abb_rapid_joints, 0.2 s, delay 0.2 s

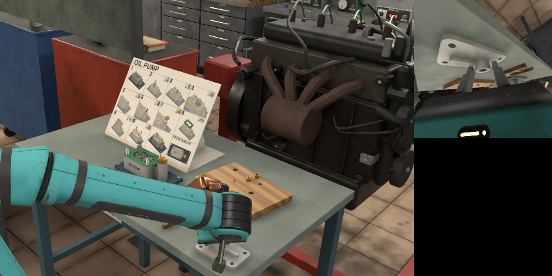R joints 27 -24 136 44 67 -97, 440 -32 868, 40 51 -76, -79 61 0, 40. Camera -257 -671 1583, 64 64 -42, 71 -70 4
MoveAbsJ [26.9,-24.1,136.1,44.1,66.5,-97.3], vmax, fine, tool0;
g_MoveTo 40.4;

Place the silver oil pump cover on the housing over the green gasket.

MoveAbsJ [26.9,-24.2,135.7,44.0,66.9,-97.0], vmax, fine, tool0;
g_MoveTo 0.0;
